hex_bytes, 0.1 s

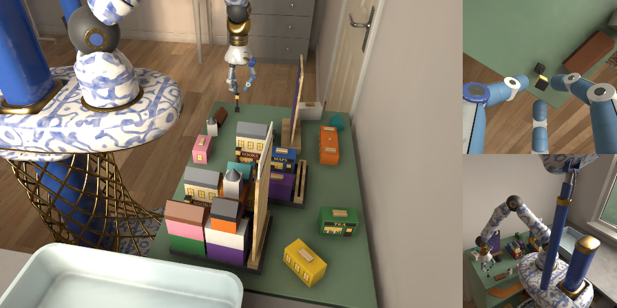R 17 551 1007, -1 100 -9, -100 0 6, 30, tips 0 -23 147, 19 11 146, -20 11 147. Base. Camera 649, -1 65 76, 100 1 0

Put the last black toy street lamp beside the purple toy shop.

8008008007FB7F77FDC99800800800800800800800800800800800800
